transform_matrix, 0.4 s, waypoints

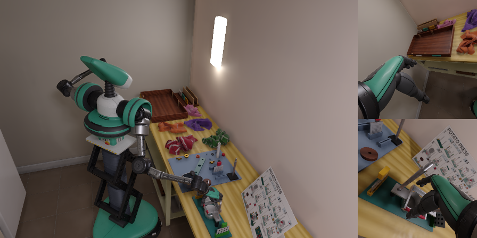R -26 -732 923, 0 -2 -100, 76 -65 1, 90, tips 14 -5 125, 23 99 126, 6 100 125, -10 42 57, -22 41 51. L 394 313 1250, 0 0 -100, -100 0 0, 96, tips 15 12 123, 21 -106 124, 4 -106 125, -13 -107 122, -28 -104 102. Base. Camera -959 -1011 2044, 75 41 -52, 50 -86 4
right matrix: 0.645 0.764 -0.003 -0.026 0.764 -0.645 -0.023 -0.732 -0.020 0.013 -1.000 0.923; gripper: 0.090; thumb: 0.014 -0.005 0.125; index: 0.023 0.099 0.126; middle: 0.006 0.100 0.125; ring: -0.010 0.042 0.057; little: -0.022 0.041 0.051
left matrix: 0.000 -1.000 0.001 0.394 -1.000 0.000 -0.002 0.313 0.002 -0.001 -1.000 1.250; gripper: 0.096; thumb: 0.015 0.012 0.123; index: 0.021 -0.106 0.124; middle: 0.004 -0.106 0.125; ring: -0.013 -0.107 0.122; little: -0.028 -0.104 0.102
base: 0.000 0.000 0.000

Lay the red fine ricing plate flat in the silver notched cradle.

right matrix: 0.645 0.764 0.008 -0.020 0.764 -0.645 -0.011 -0.731 -0.003 0.014 -1.000 1.010; gripper: 0.094; thumb: 0.015 -0.006 0.124; index: 0.024 0.102 0.126; middle: 0.006 0.102 0.125; ring: -0.010 0.040 0.065; little: -0.021 0.040 0.058
left matrix: 0.000 -1.000 0.000 0.394 -1.000 0.000 -0.002 0.314 0.002 0.000 -1.000 1.250
